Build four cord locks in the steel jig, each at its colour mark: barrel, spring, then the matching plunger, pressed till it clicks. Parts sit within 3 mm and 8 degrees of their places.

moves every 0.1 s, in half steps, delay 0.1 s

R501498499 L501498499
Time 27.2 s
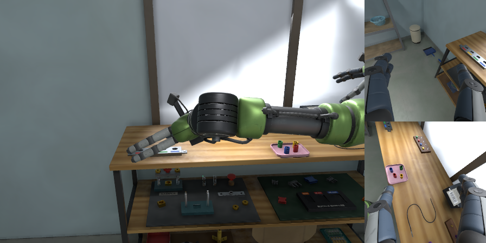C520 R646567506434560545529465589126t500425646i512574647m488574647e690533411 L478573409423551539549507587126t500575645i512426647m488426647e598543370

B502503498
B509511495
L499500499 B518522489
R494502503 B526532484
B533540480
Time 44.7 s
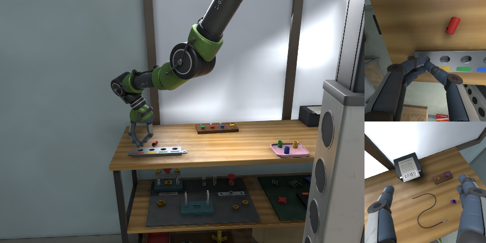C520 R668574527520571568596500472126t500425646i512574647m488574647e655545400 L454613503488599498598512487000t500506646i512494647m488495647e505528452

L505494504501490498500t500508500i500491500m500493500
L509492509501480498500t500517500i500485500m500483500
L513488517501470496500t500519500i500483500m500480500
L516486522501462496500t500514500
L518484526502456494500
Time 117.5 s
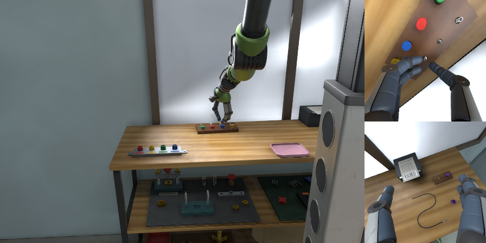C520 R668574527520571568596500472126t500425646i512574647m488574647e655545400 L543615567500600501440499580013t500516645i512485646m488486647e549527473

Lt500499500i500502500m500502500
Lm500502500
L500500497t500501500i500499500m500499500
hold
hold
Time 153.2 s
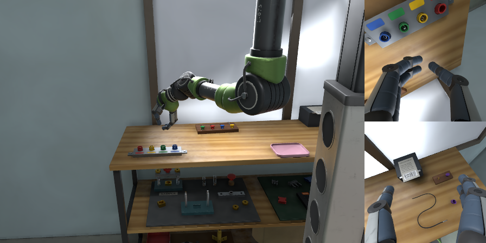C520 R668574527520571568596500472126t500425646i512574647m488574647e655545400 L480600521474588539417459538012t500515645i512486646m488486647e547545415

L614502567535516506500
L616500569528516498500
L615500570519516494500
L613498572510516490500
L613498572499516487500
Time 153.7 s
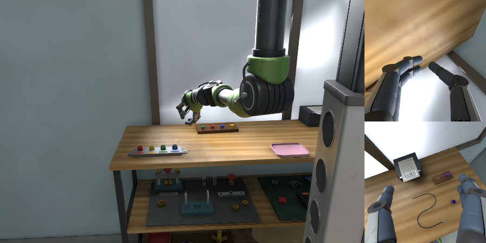C520 R668574527520571568596500472126t500425646i512574647m488574647e655545400 L505600536479579557422451539012t500515645i512486646m488486647e546545415

L615496573488514486500
L615498573476514485500
L611496572467514484500
L607498570461514486500
L602498566457512488500
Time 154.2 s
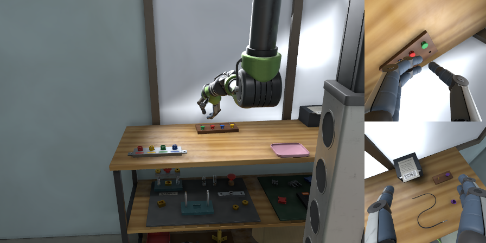C520 R668574527520571568596500472126t500425646i512574647m488574647e655545400 L531601553494590542422469555012t500515645i512486646m488486647e546544432

L596502562454512492500
L588508559453510493500
L583514555454508496500
L577528551455508497500
L567538544461506499500
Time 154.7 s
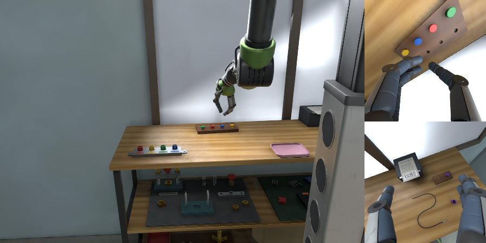C520 R668574527520571568596500472126t500425646i512574647m488574647e655545400 L550605565499600510426493566012t500515645i512486646m488486647e551534461

L545544527474504498500
L525542513486502499500
L509530501
L502514497
hold
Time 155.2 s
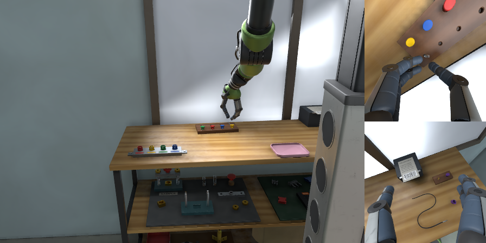C520 R668574527520571568596500472126t500425646i512574647m488574647e655545400 L554612568499600500427499568012t500515645i512486646m488486647e555524476

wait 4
L498498499
hold
hold
hold
L497498498500510493500m500501500
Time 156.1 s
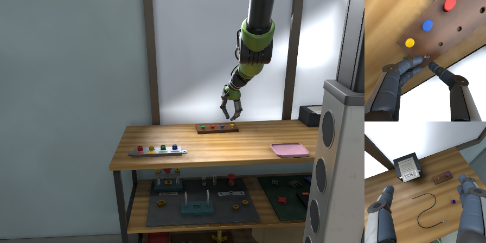C520 R668574527520571568596500472126t500425646i512574647m488574647e655545400 L554612568499600501427499568012t500515645i512486646m488486647e555524476

L495500496499520487500t500498499i500501500m500502499
L492500497500530480500t500498500m500502500
L491500496499534477500t500498499m500502499
L491500499500534476500
L491502499500534476500t500500501i500501500m500501500
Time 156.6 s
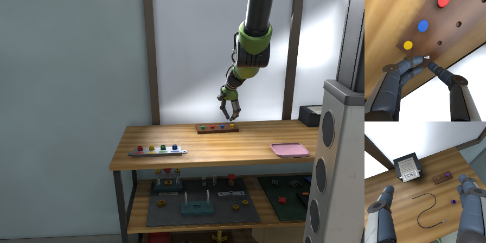C520 R668574527520571568596500472126t500425646i512574647m488574647e655545400 L553612568510599499439507579009t500513645i512487646m488488646e550527472

L493502500502534477500t500501501m500500501
L493500500501534478500
L494500498501532478500
L494498498501528481500
L494498498502518487500
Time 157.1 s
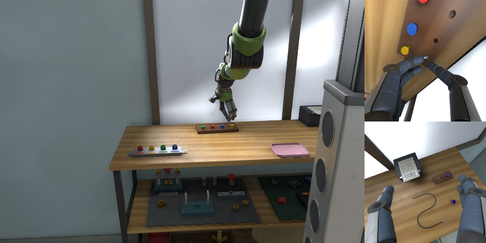C520 R668574527520571568596500472126t500425646i512574647m488574647e655545400 L552613568526596494462515591009t500514646i512488646m488488647e545526473

L497498498
hold
hold
hold
hold
hold
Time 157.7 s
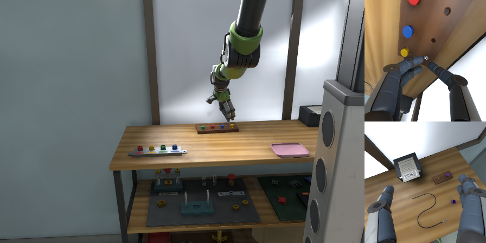C520 R668574527520571568596500472126t500425646i512574647m488574647e655545400 L552613568530595494468516593009t500514646i512488646m488488647e544526474

L501498496
hold
hold
L502498497
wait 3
L500506497497502500500
L498512499
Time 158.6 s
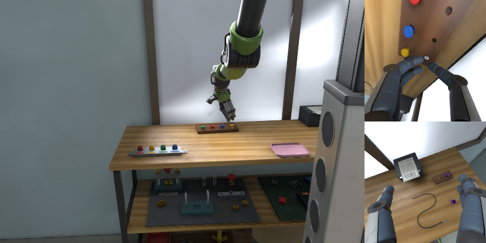C520 R668574527520571568596500472126t500425646i512574647m488574647e655545400 L552613567529595493469516594009t500514646i512488646m488488647e544526473

L500516500
L500516500
hold
hold
hold
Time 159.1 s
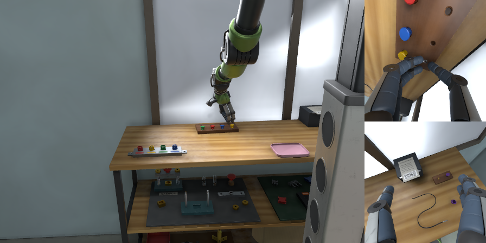C520 R668574527520571568596500472126t500425646i512574647m488574647e655545400 L552616568529595492469517594009t500513645i512488646m488488647e544524477

hold
Lt500495500i500504500m500506499
L500502497
Li500504500m500506500
Lt500496500i500505500m500504500
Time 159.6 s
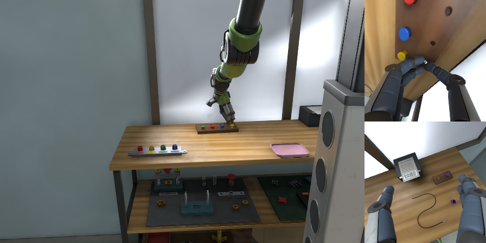C520 R668574527520571568596500472126t500425646i512574647m488574647e655545400 L552616568529595492469517594000t500509645i512490647m488493646e544523477

Lt500499500i500501500m500500499
Lt500499499i500501499m500500499
hold
Lt500498499i500502499m500501500
Lt500498500
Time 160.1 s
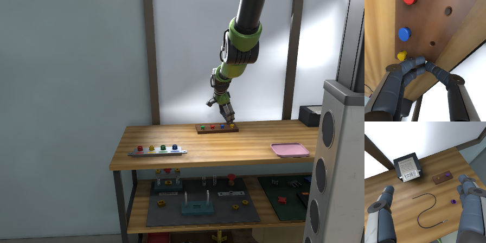C520 R668574527520571568596500472126t500425646i512574647m488574647e655545400 L552617568529595492469517594000t500508645i512491646m488494646e544523477

hold
hold
hold
L500494497
L497488498
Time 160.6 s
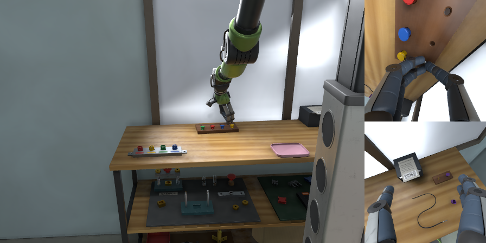C520 R668574527520571568596500472126t500425646i512574647m488574647e655545400 L552616568529595492469517594000t500508645i512491647m488495646e544523477

L497480498
L496474499
L497472498
L497472498
L498478499
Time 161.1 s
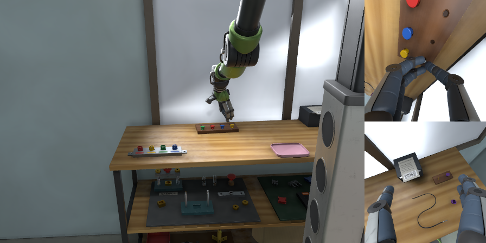C520 R668574527520571568596500472126t500425646i512574647m488574647e655545400 L551612568529595492469517594000t500508645i512491647m488495646e543526474

L498488499
hold
L500498497
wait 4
L500498500
hold
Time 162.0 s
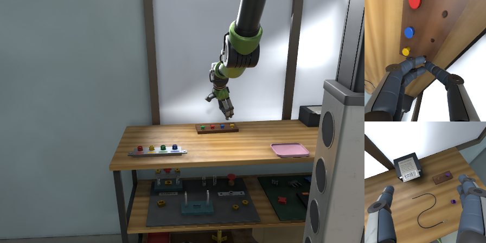C520 R668574527520571568596500472126t500425646i512574647m488574647e655545400 L551611568529595492469517594000t500508645i512491647m488495646e543526474

hold
hold
L498476496
L490456490502498501500
L465442473503494507500
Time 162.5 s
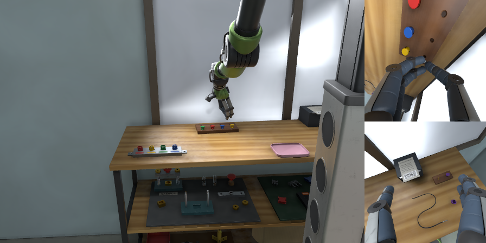C520 R668574527520571568596500472126t500425646i512574647m488574647e655545400 L551609568529595492469517594000t500508645i512491647m488495646e543527472

L438442453504490515500
L411452436504488522500
L398466426504486525500
L388482422503484527500
L385492420502482528500
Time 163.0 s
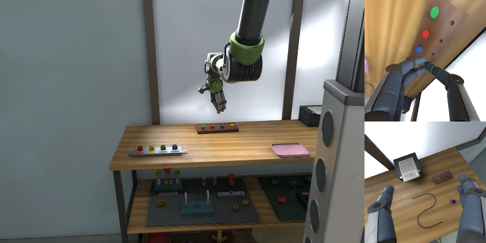C520 R668574527520571568596500472126t500425646i512574647m488574647e655545400 L535599558518598497460510591000t500508645i512491647m488495646e541537455

L385496420502482528500
L385498420501482530500
L385500420501484530500
L385500420499484529500
L385500420499482529500
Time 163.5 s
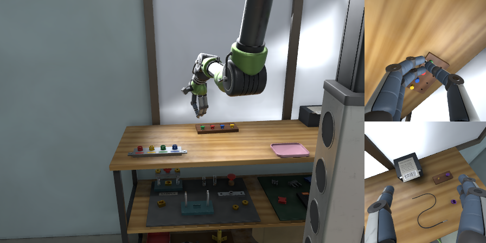C520 R668574527520571568596500472126t500425646i512574647m488574647e655545400 L510599541497600499448499585000t500508645i512491647m488495646e540542441

L385498420499482529500
L385498420498482530500
L385498420496482529500
L387500421496482529500
L386502423495482528500
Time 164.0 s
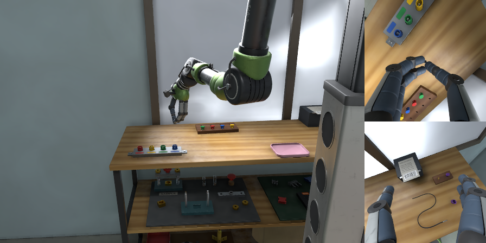C520 R668574527520571568596500472126t500425646i512574647m488574647e655545400 L482599523475597496437487577000t500508645i512491647m488495646e540543432

L387508421493484530500
L387516424493484530500
L398532429494486525500
L414546441495488521500
L445554460497492515500
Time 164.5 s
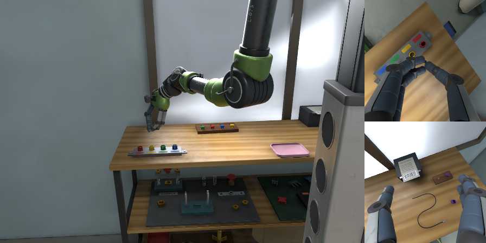C520 R668574527520571568596500472126t500425646i512574647m488574647e655545400 L459604507458590488432478570000t500508645i512491647m488495646e538544429

L471550479
L491534491499498504500
L498516496
hold
hold
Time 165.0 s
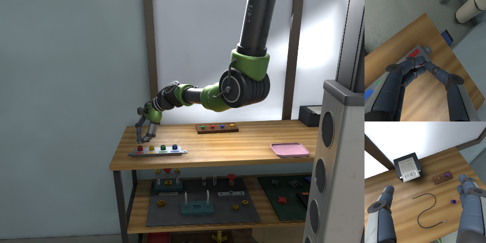C520 R668574527520571568596500472126t500425646i512574647m488574647e655545400 L455611505455588486432476569000t500508645i512491647m488495646e537544430

hold
L501502498
L502506497
L502510497
L501510498
L501510498
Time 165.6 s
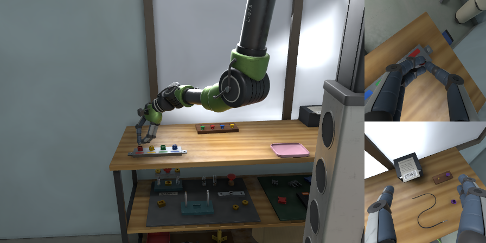C520 R668574527520571568596500472126t500425646i512574647m488574647e655545400 L455612505455588486432476569000t500508645i512491647m488495646e537543430

L501506498
hold
hold
Li500503499
Lt500499500i500501500
